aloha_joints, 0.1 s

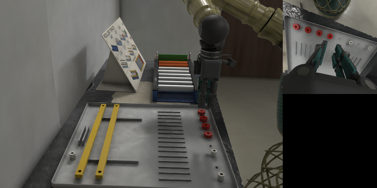R joints 119 21 76 123 -68 -74 -80, 498 92 909, 0 -1 -100, 7 100 -1, 26. Torso joints 479. Base. Camera 720 989 1335, -1 -91 -41, -100 1 1
[2.076, 0.359, 1.335, 2.144, -1.191, -1.299, -1.399, 0.24, 0.479, 0.000, 0.000, 0.000]

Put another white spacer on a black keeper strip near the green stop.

[2.056, 0.251, 1.346, 2.091, -1.206, -1.275, -1.343, 0.24, 0.480, 0.000, 0.000, 0.000]
